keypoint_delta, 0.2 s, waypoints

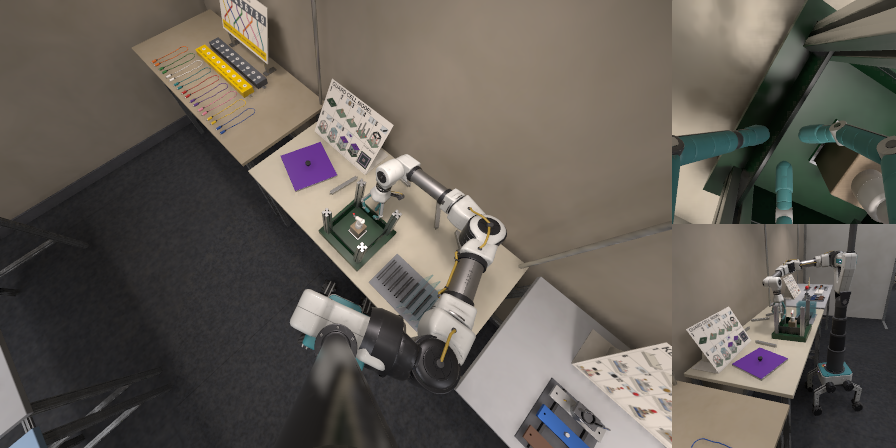R 169 1028 457, -6 99 -8, -72 -10 -69, 30, tips 0 -21 200, 18 11 200, -18 11 199. Base. Head 24 69. Camera 1994, 0 93 36, 100 0 0

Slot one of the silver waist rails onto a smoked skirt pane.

R499462501519503517483498482t500485500i513507500m487507500
